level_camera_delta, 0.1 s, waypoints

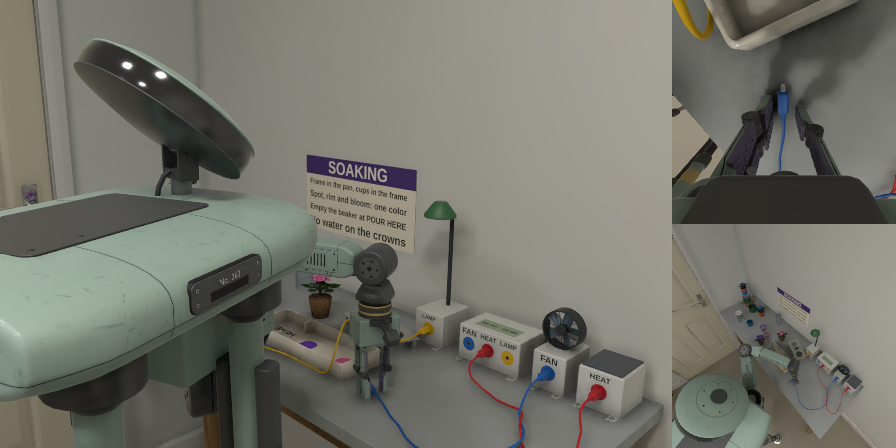R 76 582 1111, 0 100 0, 93 0 37, 29. Base. Camera 603, 0 23 97, 100 0 0

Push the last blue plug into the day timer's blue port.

R500500500500500500471 B500500500
